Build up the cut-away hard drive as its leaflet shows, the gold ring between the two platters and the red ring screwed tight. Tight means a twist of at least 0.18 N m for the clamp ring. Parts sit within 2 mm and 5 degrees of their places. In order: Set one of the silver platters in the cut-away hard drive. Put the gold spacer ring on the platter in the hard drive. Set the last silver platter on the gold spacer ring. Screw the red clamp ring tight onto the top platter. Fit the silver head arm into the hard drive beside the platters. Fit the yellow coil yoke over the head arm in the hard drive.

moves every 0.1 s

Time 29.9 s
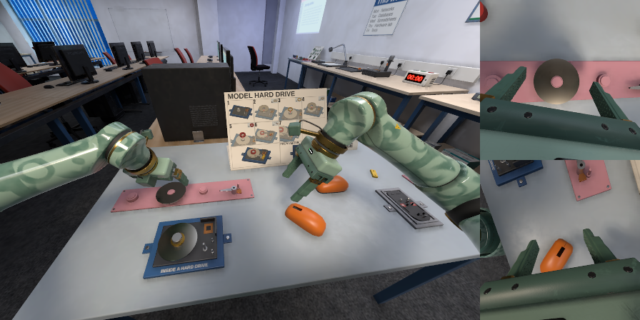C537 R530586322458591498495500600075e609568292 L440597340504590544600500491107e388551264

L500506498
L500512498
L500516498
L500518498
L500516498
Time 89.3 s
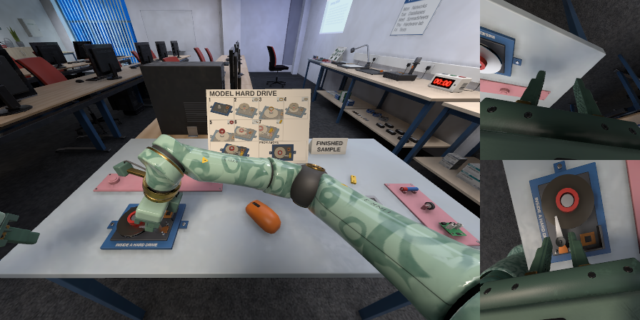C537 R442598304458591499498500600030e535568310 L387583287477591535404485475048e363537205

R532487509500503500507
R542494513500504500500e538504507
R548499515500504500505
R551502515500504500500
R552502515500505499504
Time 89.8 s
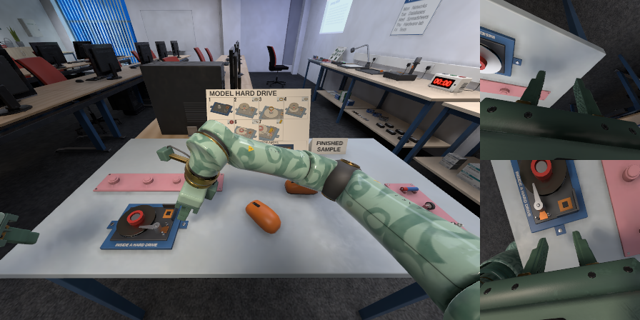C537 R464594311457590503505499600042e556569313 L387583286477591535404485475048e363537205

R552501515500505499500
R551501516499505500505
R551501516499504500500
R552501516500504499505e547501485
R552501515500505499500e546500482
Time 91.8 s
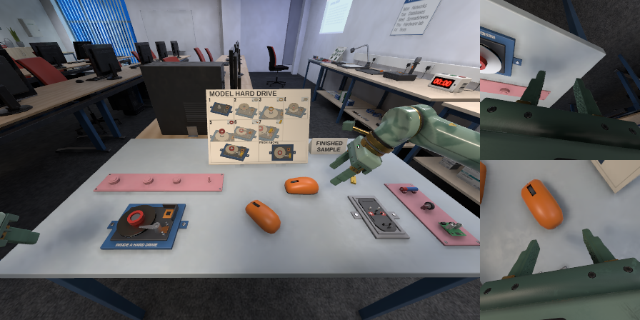C537 R574595346460590516538500592073e628553272 L387583287477591535404485475048e363537205

R552502514500505499500
R551503514501505500500
R547506513501505500500
R541508512500504499500
R528508508
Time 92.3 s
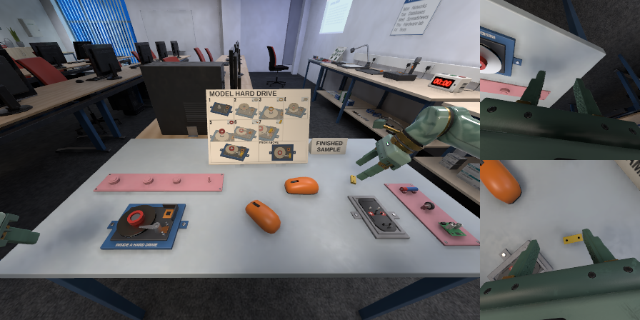C537 R600598354461590520546500589073e628552270 L387583287477591535404485475048e363537205

R515507504500501499500
R506504501
hold
hold
hold
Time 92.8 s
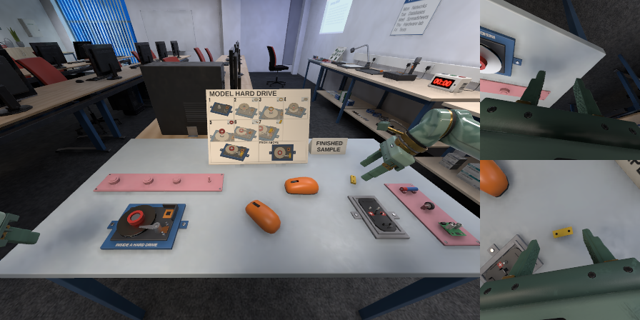C537 R604600355462590520547500588073e628553271 L387583287476591535404485475048e363537205

hold
R497502502500500500496
R494505505500499500485
R492512506500498500500
R492517506500498500500
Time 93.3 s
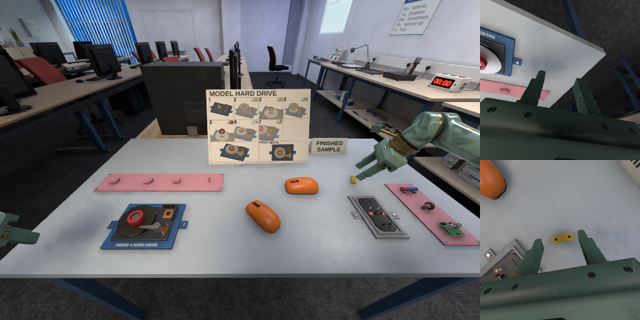C537 R602604357462590519545500589058e627555273 L387583287476591535404485475048e363537205

R495520504
R498519502
R500515500
R500510499
R500504500
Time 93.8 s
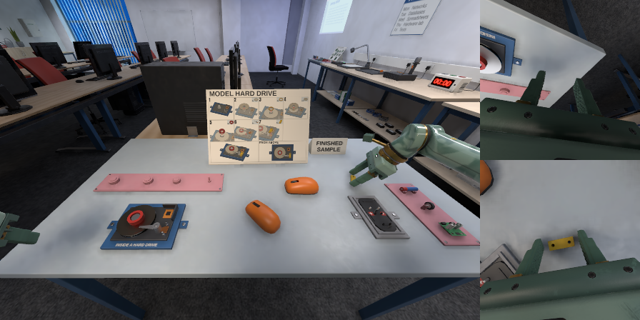C537 R600612358462590519544500590058e626558275 L387583287476591535404485475048e363537205

hold
hold
R500500499500500500479
hold
hold
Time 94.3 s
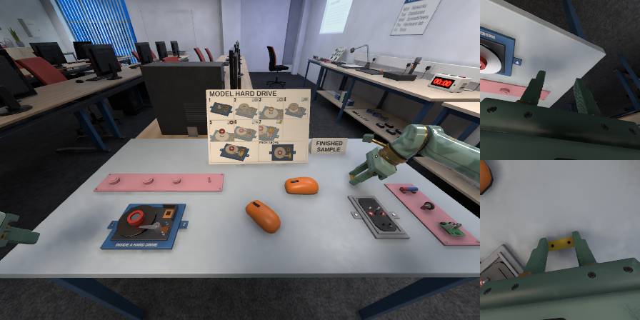C537 R600612358462590519545500590042e626558275 L387583287476591535404485475048e363537205

hold
hold
R501499500500500500495
hold
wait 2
R499495499
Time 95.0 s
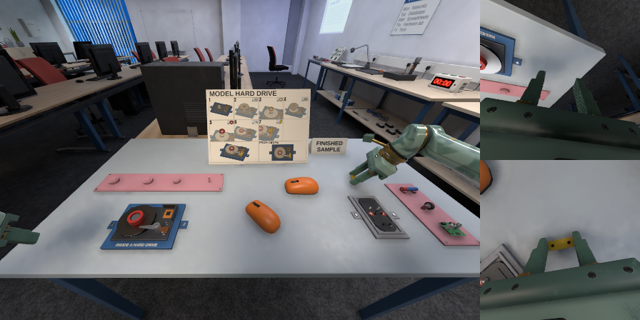C537 R601612358462590519545500590042e625558275 L387583287476591535404485475048e363537205

R499489499
R500480500
R500472500
R497468498
R492468496500499500500
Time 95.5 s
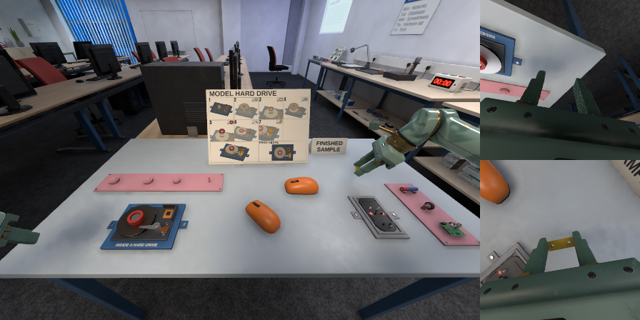C537 R600599357462590519544500590042e626555274 L387583287476591535404485475048e363537205

R479476492500498500500
R466486489500497501500
R456493486500496501500
R451497484500495501500
R449500483500495500500
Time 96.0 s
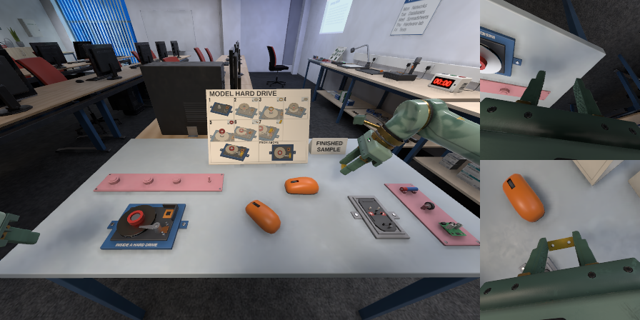C537 R579594350461590517538499592042e627554274 L387583287476591535404485475048e363537205

R448500483500495500500
R448500483500495501500
R449500483500495501500
R449500482499496501500
R448500482499496501500
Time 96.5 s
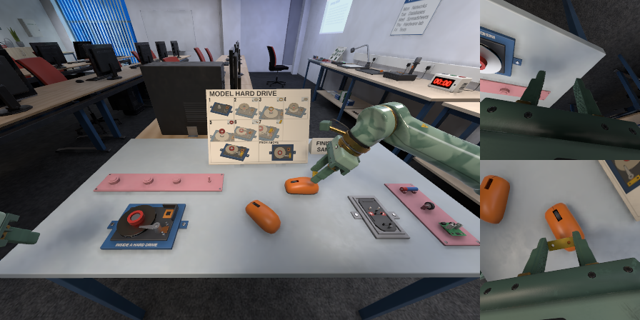C537 R551594341459590513531500595042e622558280 L387583287476591535404485475048e363536205

R448500482500495500500
R449499483500495500500
R449499483500495501500e477509524
R449499483500495501500
R450499482500496500500
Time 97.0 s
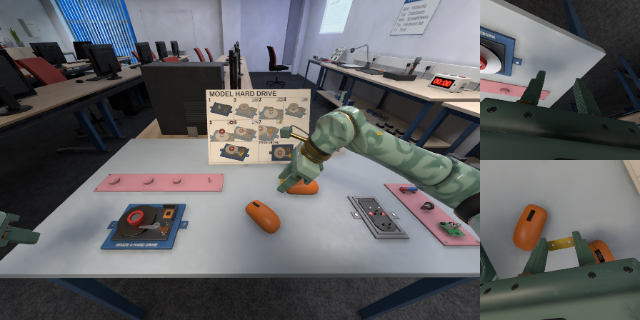C537 R524594331458590510522500598042e610565293 L387584287476591535404485475048e363536205

R450500482500496500500
R449500482500495501500
R449499482500495501500
R450499482500496500500
R450499483500496500500
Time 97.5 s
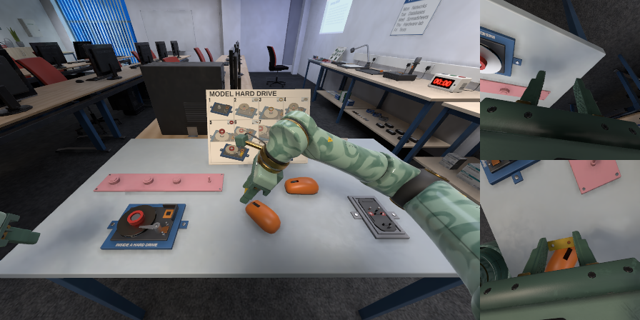C537 R497594322458591506514500599042e590568306 L387584287476591535404485475048e363536205

R450499483500495501500
R450499482500495501500
R450499482500496501500e452504511
R450500482500496500500e451503507
R450500483501496500500e451500504
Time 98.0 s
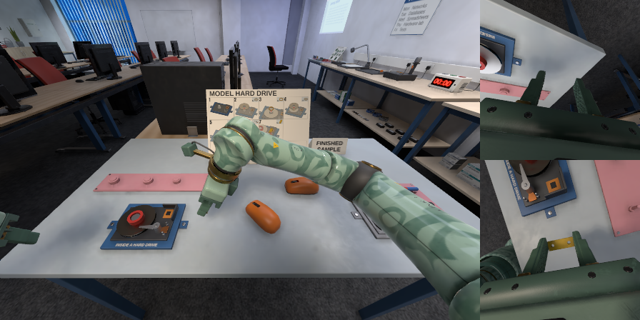C537 R470594312458591502506500600042e564569312 L387584287476591535404485475048e363537205

R451499483501496501500
R452500482500495501500
R454501484500496501500
R464506488500497501500
R477510492500498501500
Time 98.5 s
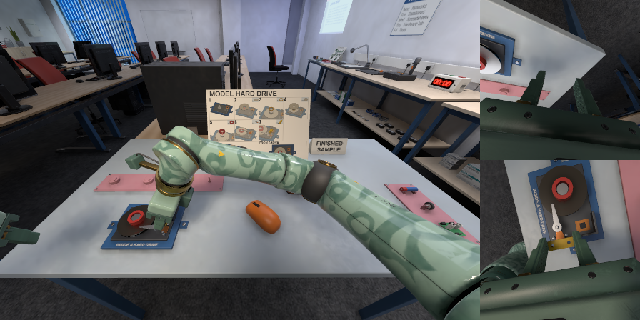C537 R447596304458591499499500600042e541568311 L387584287476591535404485475048e363536205

R489511496
R497509499
R500505500
hold
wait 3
R501500500
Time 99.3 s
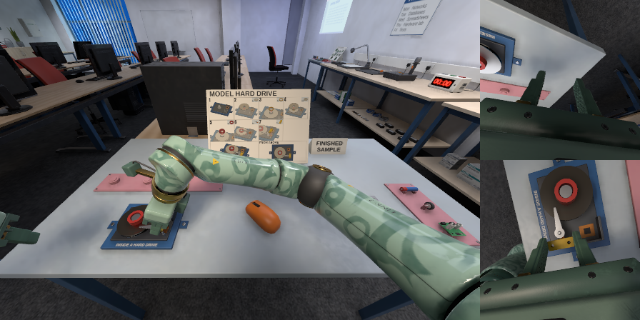C537 R445599303457590499498500600042e539570310 L387584287476591535404485475048e363537205

R501502500
R501503499
R500504499500499500500
R500504500
R500505500
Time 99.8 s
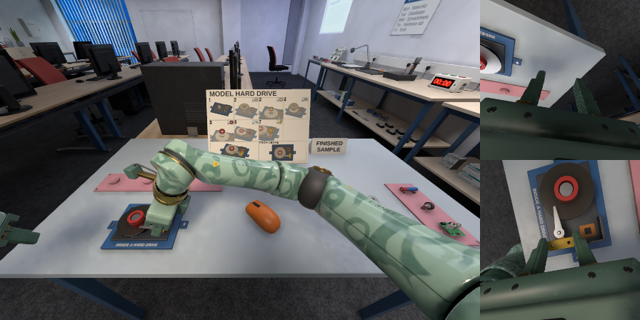C537 R445601303457590499497500600042e539571310 L387584287476591535404485475048e363537205

R501505500
R501504500
R500504499
R500504499
R500504500
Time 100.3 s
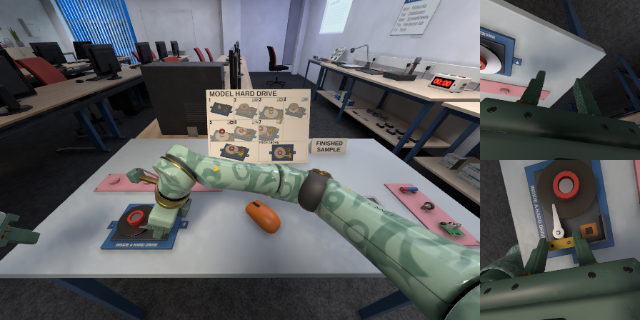C537 R445604303457590499497500600042e539573309 L387584287476591535404485475048e363537205

R501503500
R501502500
hold
R500500500
hold
hold
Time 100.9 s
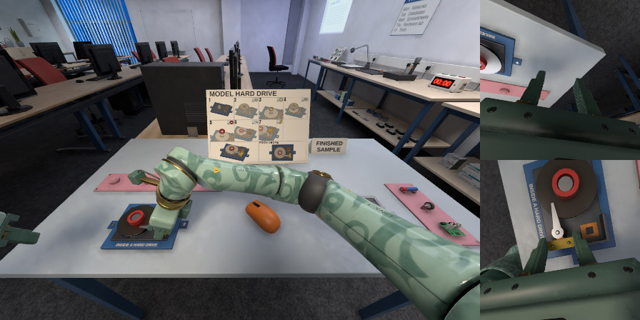C537 R446605303457590499497500600042e540574309 L387584287476591535404485475048e363537205

R500500500501500500510
R500500500501500500507
R500500499500500500500
hold
hold
hold
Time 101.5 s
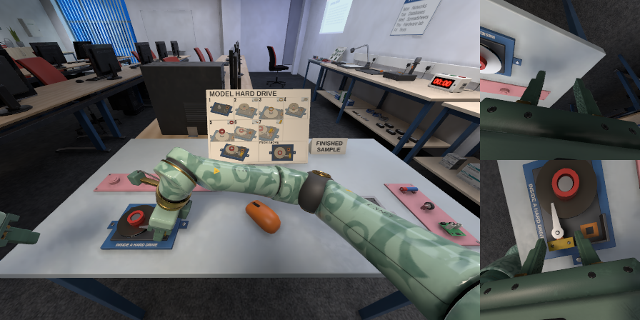C537 R445605303457590499497500600049e539574309 L387584287476591535404485475048e363537205

R501494500
R501487500e498496501
R500477499
R501470499
R508466501
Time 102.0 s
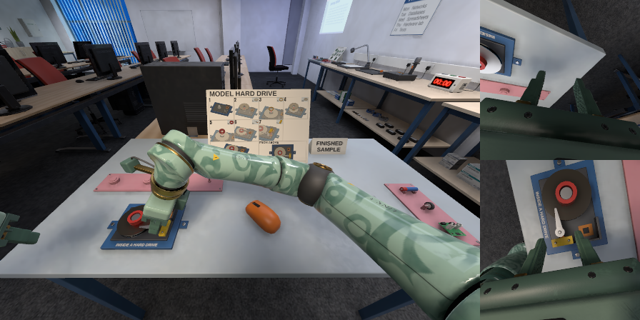C537 R446595303457590499497500600049e539569311 L387584287477591535404485475048e363537205

R517467504
R529469507
R539471510
R544474511
R543476510e536491504
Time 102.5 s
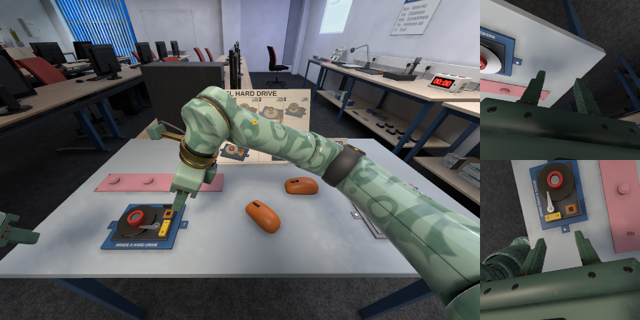C537 R464579308457590499498499600049e552560315 L387584287477591535404485475048e363537205

R533481507
R521488505
R510494502
hold
R501500500
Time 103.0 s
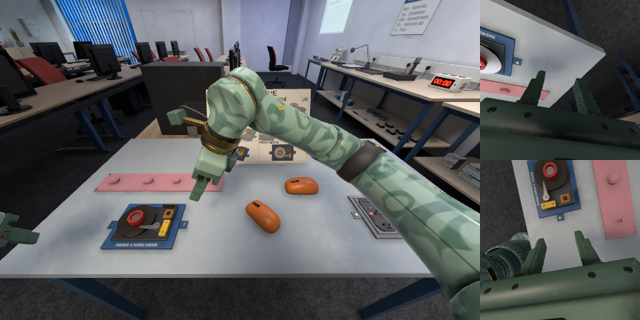C537 R472575310457590499497500600049e561557315 L387583287477591535404485475048e363537205

hold
hold
hold
hold
hold
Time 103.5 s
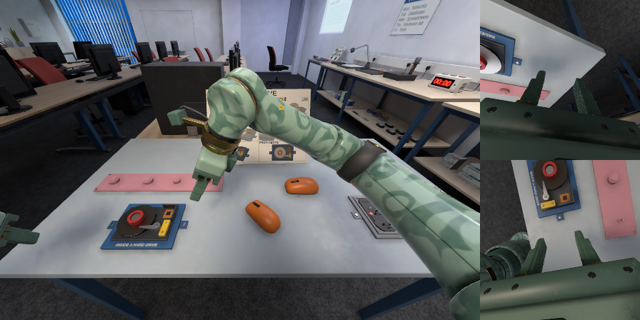C537 R472575310457590499497500600049e561557315 L387583287476591535404485475048e363537205

done
